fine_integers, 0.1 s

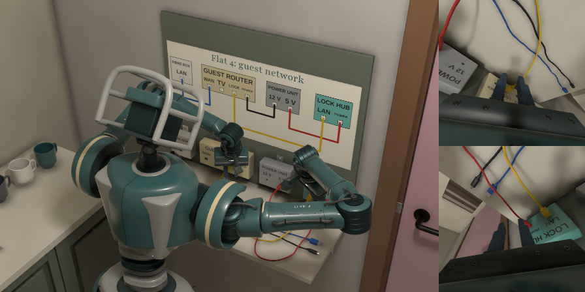R 438 -326 125, 27 -18 -95, 53 85 -1, 27. L 427 -6 127, 25 17 -95, -53 85 1, 22. Base. Camera -884 -794 1284, 70 44 -56, 52 -85 -2
43764,-32629,12473,7753,27196,-1439,2744,42691,-625,12748,-7825,27336,1319,2245,0,0,0

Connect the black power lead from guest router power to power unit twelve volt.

41931,-32788,12707,9887,26562,-1777,2744,41283,4475,12799,-10086,26689,1698,2245,-6,2,-1
